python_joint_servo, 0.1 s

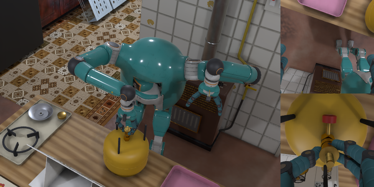R joints 127 46 -82 93 108 -86 -13, 487 -15 247, 2 4 -100, 4 100 4, 14, tips 0 -16 145, 12 15 146, -12 16 146. L joints 137 93 -74 104 -58 115 -41, 394 318 417, 0 0 -100, 0 -100 0, 126, tips 0 75 145, 12 -74 147, -12 -74 147. Torso joints 413. Base. Camera 1617 259 1524, -73 -15 -66, -25 96 7
right.servo_j([2.215, 0.798, -1.436, 1.623, 1.892, -1.507, -0.231])
right.gripper.move(0.014)
right.move_thumb(0.000, -0.016, 0.145)
right.move_index(0.012, 0.015, 0.146)
right.move_middle(-0.012, 0.016, 0.146)
left.servo_j([2.398, 1.623, -1.299, 1.815, -1.016, 2.013, -0.718])
left.gripper.move(0.126)
left.move_thumb(0.000, 0.075, 0.145)
left.move_index(0.012, -0.074, 0.147)
left.move_middle(-0.012, -0.074, 0.147)
torso.move(0.413)
base.move(0.000, 0.000, 0.000)

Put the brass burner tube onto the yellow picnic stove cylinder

right.servo_j([2.238, 0.797, -1.483, 1.634, 1.899, -1.466, 0.260])
right.gripper.move(0.000)
right.move_thumb(0.000, 0.007, 0.134)
right.move_index(0.012, -0.002, 0.139)
right.move_middle(-0.012, -0.005, 0.137)
left.servo_j([2.386, 1.624, -1.305, 1.820, -1.020, 2.001, -0.723])
torso.move(0.416)
